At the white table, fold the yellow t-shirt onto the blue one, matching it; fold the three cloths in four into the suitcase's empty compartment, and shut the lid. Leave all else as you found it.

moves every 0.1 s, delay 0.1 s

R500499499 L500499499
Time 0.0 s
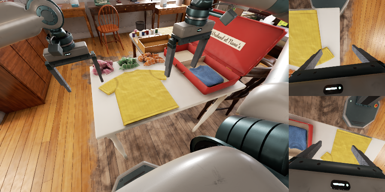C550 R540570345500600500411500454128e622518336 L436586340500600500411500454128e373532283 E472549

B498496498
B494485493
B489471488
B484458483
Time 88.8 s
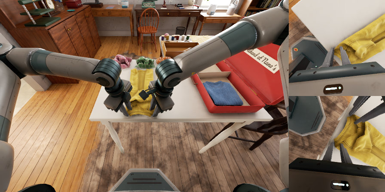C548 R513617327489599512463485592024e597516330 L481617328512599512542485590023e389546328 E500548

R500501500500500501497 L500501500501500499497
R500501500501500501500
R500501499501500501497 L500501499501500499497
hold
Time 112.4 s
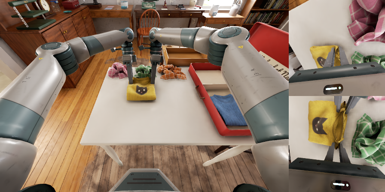C548 R514616382494592460499540592011e569540340 L480616382506592460501540592011e425551340 E500548

R500503494495500500494 L501503494495500500494
R500503495497500500494 L501503496498500500494
R500503496499500500495
R500503497499499500495 L500503498
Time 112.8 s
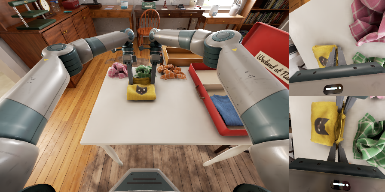C548 R514616381494590457499543590009e567542341 L481616381506590457501543590008e427552341 E500548

hold
hold
hold
hold
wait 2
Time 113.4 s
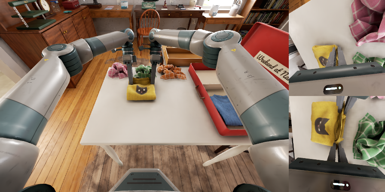C548 R514616381494590456498543590009e566542341 L481616381506590456501544590008e427552341 E500548

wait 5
R500501497 L500501498
R500498497 L500498498
R500494498500500500500 L500494498
R500490498501500500500 L500490498
R500486498503500500500 L500486498503500500500e496490499
R500483497506500500500 L500484498506500500500e491486499
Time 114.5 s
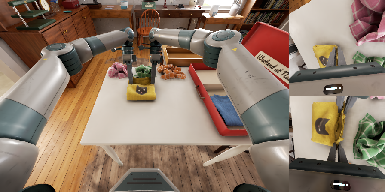C548 R514615381494590457498543590009e567540340 L481614380506590457501543590008e426550340 E500548

R501482496508501500500 L500482496508500500500
R501481495509501500500 L500481495509500500500
R501481494509501501500e518476495 L500482494509500499500
R500482493508500501500e518478493 L500482493509500499500
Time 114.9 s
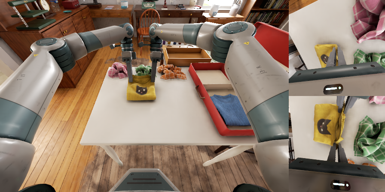C548 R514610380494593463499537593009e572535339 L481610380506593463501537593008e422546339 E500548

R500484492508500501500 L500484492508500499500
R500486491507500500500 L500486491507500499500
R500489492506500500500 L500489492506500500500
R500492493504500500500 L500491493504500500500
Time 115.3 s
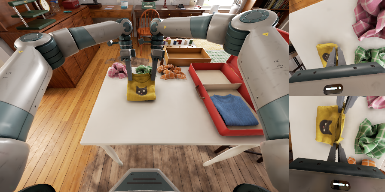C548 R514605378494596473499527596009e579526337 L481605378507596473501527596008e413541337 E500548

R500495495
R500497497502500501500
hold
hold
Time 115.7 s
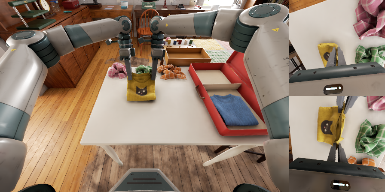C548 R514603377493597475499525597009e581525336 L481603377507597475501525597008e412540337 E500548

hold
hold
L500499499501500500500
hold
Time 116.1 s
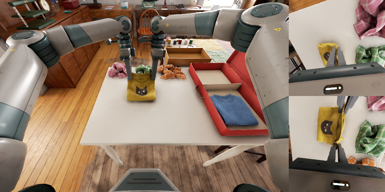C548 R514603377493597476499524597009e582525336 L481603377507597475501525597008e412540337 E500548

R501497497501500499500 L500497497
R501493494502500499500 L500494494502500499500
R500488490503500499500 L500489490503500499500
R500484486504500499500 L500484485504500499500
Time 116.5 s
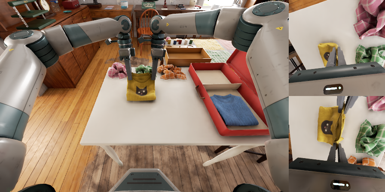C548 R514602375494597477499523597009e583523335 L481602375507597477501523597008e410539336 E500548

R500480482505500499500 L500480481505499499500
R500478478506500498500 L501477478506499498500
R500477476506500498500 L500476476506499498500e481485491
R501476475506500498500 L500476475506500498500e481484490
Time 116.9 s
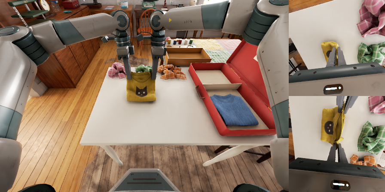C548 R514597370495598482499518598009e585518333 L481597370509598482500518598007e406537334 E500548

R501477474507500499500 L500477474507500498500
R500478473507500499500 L500478473507500498500
R500478473507500499500 L500478473507500499500
R500479473507500499500 L501479472507500499500
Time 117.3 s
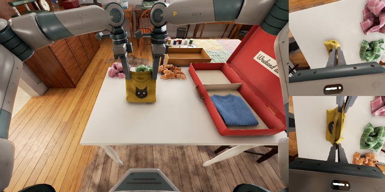C548 R514590363496599490500510599008e590510329 L481590363511599490500510599007e399531331 E500548

R500481474507500499500e507476486 L500481474507500499500
R501483475506500499500 L500484475506499499500
R501486479505500499500 L500487480505499499500
R501490484504500499500 L500490484
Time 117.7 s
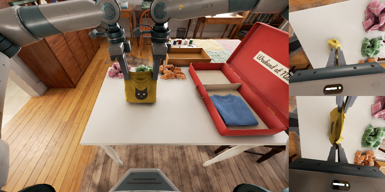C548 R514584355498600497500503600008e593503324 L481584355512599497500503600007e394527328 E500548

R500494490 L500493490502500500500
hold
hold
hold
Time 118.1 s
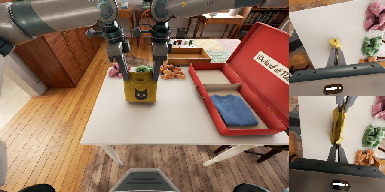C548 R514582352498600500500500600008e594499322 L481582352512599500500500600007e393526326 E500548

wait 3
R501495499e500497501 L501495499e500496500
R501488499e500490501 L501488499e500489500
R501479499e500481501 L501479499e500480500
R500470499e499475501 L500471499501500500500e500474500
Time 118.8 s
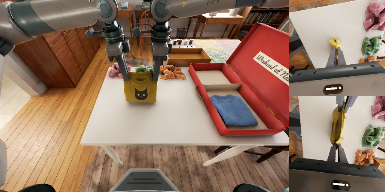C548 R514582352498600500500500600008e594499322 L481582352512599499500501600007e393525326 E500548

R500464499e499471500 L500464499e501469500
R500465499e499471500 L500465499e501470500
R500468499e499472500 L500468499e501471500
R500471499e499474501 L500471499e501474501
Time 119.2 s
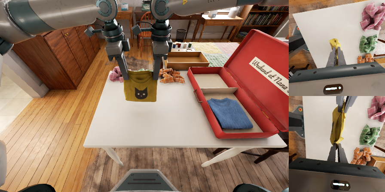C548 R514581352498600500500500600008e594497322 L481580352512599500500500600007e393523326 E500548

R500472499e500474501 L500472499e501474501
R500472499e500474502 L500472499e501474501
R501471499e500473502 L501471499e501473501
R501473499e500474502 L501473499e500473501
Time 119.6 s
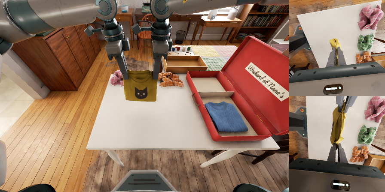C548 R514580352498600500500500600008e594498322 L481580352512599500500500600007e393524326 E500548

R501478499e500477503 L501478499e500477501
L500486498
R500493499 L500493499
hold
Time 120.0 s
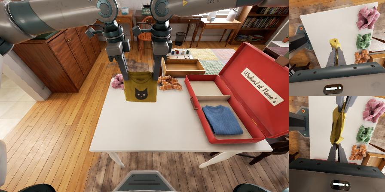C548 R514582352498600500500500600008e594499322 L481582352512599500500500600007e392525326 E500548

hold
hold
hold
hold
hold
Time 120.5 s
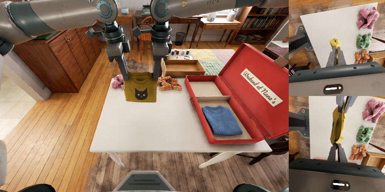C548 R514582352498600500500500600008e594499322 L481582352512599500500500600007e392525326 E500548

hold
B500499497
B498495487
B496489471
R504499498501501501500 B494483455
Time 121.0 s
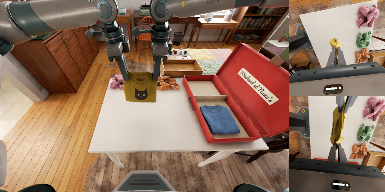C548 R515582352499600499500501600008e595499322 L481582352513599500500500600007e394525326 E500548

B492478443
B491476436
B491475434
B491476436
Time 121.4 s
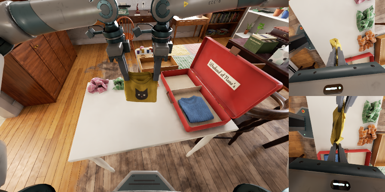C548 R515582352498600500500500600008e590499324 L481582351512599500500500600007e388525323 E500548

B492479444
B494484456
B496490471
B498496487
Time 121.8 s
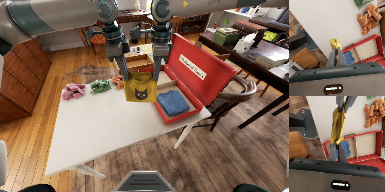C548 R514582352497600500500500600008e593499322 L480582352511599500500500600007e391525326 E500548

hold
hold
hold
hold
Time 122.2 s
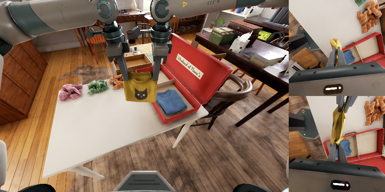C548 R515582352498600500500500600008e595499322 L481582352512599500500500600007e393525326 E500548

hold
hold
hold
hold
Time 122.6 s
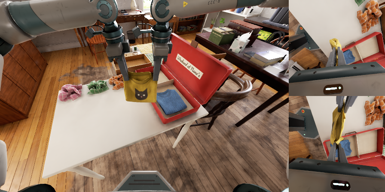C548 R514582352498600500500500600008e594499322 L481582352512599500500500600007e392525326 E500548

hold
L500499499
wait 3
R504499500500500500500 L504499499500499500500
R509499501500499499500 L509499499
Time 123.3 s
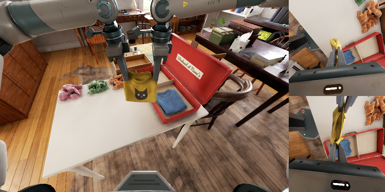C548 R514582352498600500500500600008e594499322 L481582352512599500500500600007e392525326 E500548

R516500503500497499500 L516499499501497500500
R522500504501496499500 L522500499501496499500
R528500505501495499500 L529500498501495499500
R532500505501494498500 L533500498501494499500
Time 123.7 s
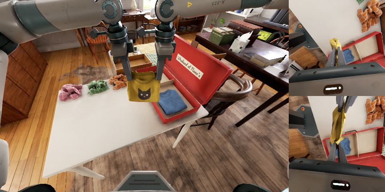C548 R519582353499600500497500600008e597500321 L485582352512599501496499600007e396524327 E500548

R534500505500493498500 L535500497501493499500
R535501505500493498500 L535500497501493499500
R534501504500493498500e523506492 L535501496501493499500e530495510
R534501503501493498500e523506491 L536501495501493499500e530495509
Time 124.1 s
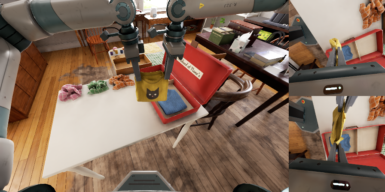C548 R531583355500600500488500599008e606503318 L497583351513599503488499599007e406523331 E500548

R534501503501493498500e522506490 L535501494501493499500e530495508
R534501502501493498500e522507490 L535502494501493498500e530497508
R533501502501493498500e522508490 L535502494501493498500
R533502501500493498500e522508490 L535502494501493498500
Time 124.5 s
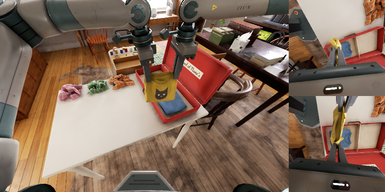C548 R540583356502600501481499598008e612504316 L507583350514599505481498598007e413521333 E500548

R535503501500493498500e524509489 L536502493500494499500
R536503500500494499500e525510488 L538503491500494499500
R538504499500494499500e527511486 L541504490500494499500
R539505498500494499500e527512485 L541505489500494499500
